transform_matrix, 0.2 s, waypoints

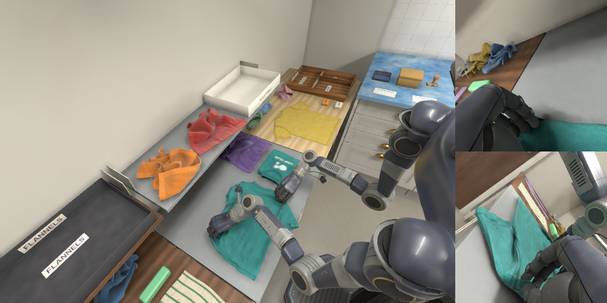R 414 -103 28, 33 36 -87, -3 93 37, 0, tips 15 47 121, 22 59 125, 4 58 124, -13 55 122, -27 56 109. L 597 179 21, 15 15 -98, -69 -69 -21, 30, tips 15 -23 124, 21 -67 125, 4 -68 125, -13 -68 122, -28 -70 109. Base. Camera 250 497 978, 43 -56 -71, -84 -54 -8
right matrix: -0.945 -0.029 0.326 0.414 0.096 0.928 0.360 -0.103 -0.313 0.372 -0.874 0.028; gripper: 0.000; thumb: 0.015 0.047 0.121; index: 0.022 0.059 0.125; middle: 0.004 0.058 0.124; ring: -0.013 0.055 0.122; little: -0.027 0.056 0.109
left matrix: 0.706 -0.693 0.147 0.597 -0.708 -0.690 0.150 0.179 -0.003 -0.210 -0.978 0.021; gripper: 0.030; thumb: 0.015 -0.023 0.124; index: 0.021 -0.067 0.125; middle: 0.004 -0.068 0.125; ring: -0.013 -0.068 0.122; little: -0.028 -0.070 0.109
base: 0.000 0.000 0.000

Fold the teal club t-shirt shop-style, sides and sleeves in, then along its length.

right matrix: -0.945 -0.029 0.326 0.414 0.096 0.928 0.361 -0.103 -0.313 0.372 -0.874 0.029; thumb: 0.017 0.056 0.117; index: 0.020 0.049 0.122; middle: 0.004 0.056 0.123; little: -0.027 0.057 0.109
left matrix: 0.706 -0.694 0.138 0.598 -0.708 -0.693 0.136 0.181 0.001 -0.194 -0.981 0.022; gripper: 0.039; thumb: 0.016 -0.017 0.124; index: 0.021 -0.070 0.125; middle: 0.004 -0.071 0.125; ring: -0.013 -0.072 0.122; little: -0.028 -0.074 0.109
